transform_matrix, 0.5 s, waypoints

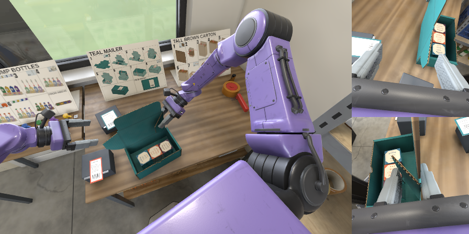R 475 -176 170, -2 82 -58, 100 2 0, 34. L 536 89 231, 2 -81 -59, -100 -2 0, 94. Base. Head -32 54. Camera 111 -37 742, 49 -31 -81, -53 -85 0
right matrix: -0.010 1.000 -0.019 0.475 0.577 0.021 0.817 -0.176 0.817 -0.003 -0.577 0.170; gripper: 0.034
left matrix: 0.017 -1.000 0.018 0.536 -0.588 -0.025 -0.808 0.089 0.808 0.004 -0.589 0.231; gripper: 0.094
base: 0.000 0.000 0.000
head: -0.558 0.949

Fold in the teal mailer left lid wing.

right matrix: -0.015 1.000 -0.018 0.475 0.578 0.023 0.816 -0.176 0.816 0.002 -0.578 0.169
left matrix: 0.014 -1.000 0.023 0.571 -0.578 -0.027 -0.816 0.079 0.816 -0.002 -0.578 0.211
